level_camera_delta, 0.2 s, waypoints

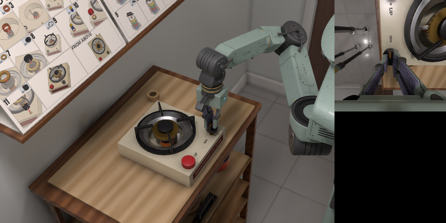R 77 1041 1029, 1 100 0, -84 1 55, 11. Base. Camera 1172, -5 69 72, 100 7 0

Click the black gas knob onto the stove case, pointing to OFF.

R500502500500500500489
